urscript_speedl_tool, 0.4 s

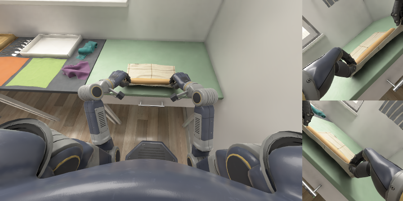R 124 465 372, -16 91 38, -24 -41 88, 0, tips 16 44 122, 22 55 125, 4 53 124, -12 50 122, -27 52 110. L -137 465 383, 21 91 35, -34 41 -85, 0, tips 15 -44 122, 21 -57 126, 4 -55 124, -12 -51 122, -28 -53 110. Base. Head 3 60. Camera 1335, 0 87 49, 100 0 0

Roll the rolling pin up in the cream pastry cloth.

speedl(in_tool([-0.016, 0.045, 0.000, 0.14, 0.04, 0.03]), a=5) # right
rq_move(255) # right
set_thumb([0.000, 0.000, 0.000]) # right
set_index([0.000, 0.000, 0.000]) # right
set_middle([0.000, 0.000, 0.000]) # right
set_ring([0.000, 0.000, 0.000]) # right
set_little([0.000, 0.000, 0.000]) # right
speedl(in_tool([-0.015, -0.048, 0.001, -0.14, 0.04, -0.02]), a=5) # left
rq_move(255) # left
set_thumb([0.000, 0.000, 0.000]) # left
set_index([0.000, 0.000, 0.000]) # left
set_middle([0.000, 0.000, 0.000]) # left
set_ring([0.000, 0.000, 0.000]) # left
set_little([0.000, 0.000, 0.000]) # left
set_base([0.000, 0.000, 0.000])
set_head([0.00, 0.00])
